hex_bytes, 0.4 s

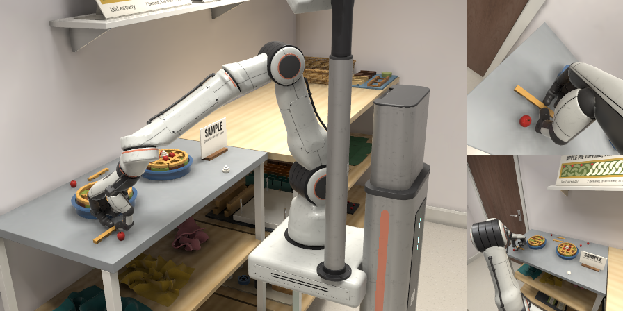R -343 699 1317, 9 99 14, -86 1 51, 0, tips 24 52 154, 26 80 156, 9 62 101, -14 57 90, -30 56 81. Base. Camera 1564, -1 35 94, 100 4 0

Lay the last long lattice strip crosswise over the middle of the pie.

75C89562D7BF7F9678FFF80580F7FB8047ED7F88038037B280380C7AF7FD8137C2800800800
